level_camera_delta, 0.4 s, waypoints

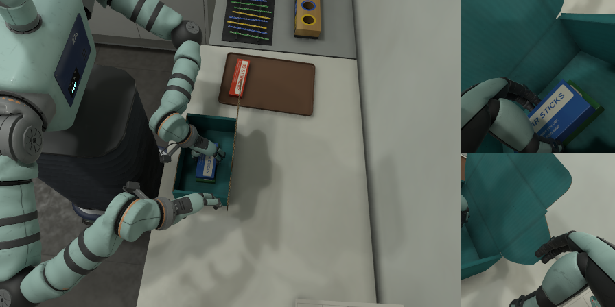R -51 759 207, 20 98 7, 92 -21 33, 65, tips 13 0 105, 18 78 105, 3 78 105. L -42 907 399, 0 100 0, -99 0 10, 50, tips 12 -7 104, 18 -69 105, 3 -70 105. Base. Camera 941, 3 91 42, 100 -3 0

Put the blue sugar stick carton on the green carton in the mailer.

R500500500500500500501t500500500i500500500 L500502499500500500506t500503500i500497500m500496500 B500501500
